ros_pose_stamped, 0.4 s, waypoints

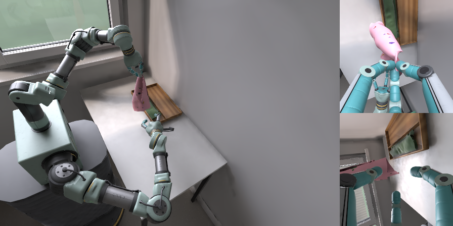R 517 -31 958, 34 84 -42, -60 -15 -79, 58, tips 0 -37 147, 32 18 146, -32 18 147. L 517 137 1178, 34 0 -94, 85 42 31, 2, tips 0 7 146, 8 -6 147, -6 -7 146. Base. Camera 164 -623 1788, 42 53 -73, 85 -52 11
right_pose: {position: {x: 0.5174, y: -0.0314, z: 0.9583}, orientation: {x: -0.759, y: 0.369, z: 0.036, w: 0.536}}
right_gripper: {position: 0.0576}
right_thumb: {thumb_x: 0.0000, thumb_y: -0.0372, thumb_z: 0.1467}
right_index: {index_x: 0.0318, index_y: 0.0184, index_z: 0.1464}
right_middle: {middle_x: -0.0317, middle_y: 0.0181, middle_z: 0.1470}
left_pose: {position: {x: 0.5171, y: 0.1371, z: 1.1783}, orientation: {x: 0.530, y: 0.830, z: 0.094, w: 0.146}}
left_gripper: {position: 0.0017}
left_thumb: {thumb_x: 0.0000, thumb_y: 0.0075, thumb_z: 0.1465}
left_index: {index_x: 0.0079, index_y: -0.0055, index_z: 0.1468}
left_middle: {middle_x: -0.0061, middle_y: -0.0072, middle_z: 0.1463}
base: {forward: 0.0000, left: 0.0000, turn_left: 0.000}

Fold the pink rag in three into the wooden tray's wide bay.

right_pose: {position: {x: 0.5173, y: -0.0315, z: 0.9582}, orientation: {x: -0.758, y: 0.369, z: 0.037, w: 0.536}}
right_gripper: {position: 0.0580}
right_thumb: {thumb_x: 0.0000, thumb_y: -0.0373, thumb_z: 0.1467}
right_index: {index_x: 0.0322, index_y: 0.0182, index_z: 0.1471}
right_middle: {middle_x: -0.0321, middle_y: 0.0182, middle_z: 0.1471}
left_pose: {position: {x: 0.5172, y: 0.1373, z: 1.1783}, orientation: {x: 0.531, y: 0.829, z: 0.094, w: 0.147}}
left_gripper: {position: 0.0016}
left_thumb: {thumb_x: 0.0000, thumb_y: -0.0062, thumb_z: 0.1392}
left_index: {index_x: -0.0098, index_y: 0.0052, index_z: 0.1356}
left_middle: {middle_x: 0.0086, middle_y: 0.0046, middle_z: 0.1362}
base: {forward: 0.0000, left: -0.0001, turn_left: 0.000}
